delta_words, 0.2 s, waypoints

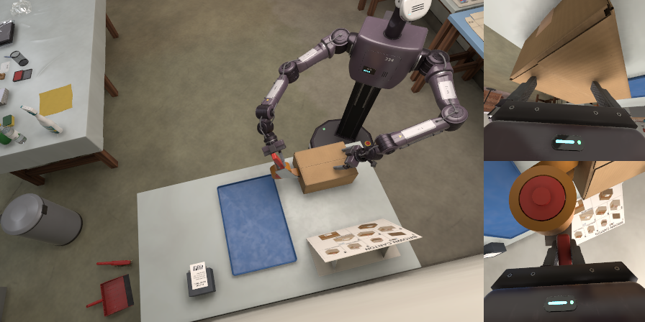R 73 1248 593, 34 47 -82, 92 -34 19, 22. L 392 1341 661, -50 81 29, -51 -1 -86, 109. Base. Camera 1492, -9 89 45, 99 10 0

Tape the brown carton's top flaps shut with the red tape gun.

R right 9 away 2 tipright 1 close 22 L right 1 down 5 away 1 tipaway 0 open 1 B500500500
